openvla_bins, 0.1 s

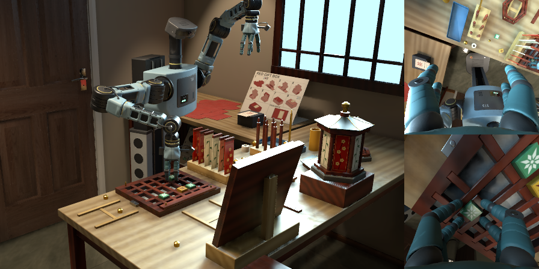R -125 170 1853, -2 95 31, -2 31 -95, 30, tips 19 -23 131, 19 23 131, -19 23 132, -19 -23 132. L 229 -399 2125, -2 95 31, -44 27 -86, 112, tips 19 66 131, 19 -66 131, -19 -66 131, -19 66 131. Base. Camera 765, 2 -95 -30

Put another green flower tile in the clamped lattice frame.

129 117 125 128 126 128 42 128 131 127 128 124 126 128 124 126 128 132 126 128 128 128 128 128 128 255 128 128 128 128 128 128 128 128 128 128 128 128 128 128 128
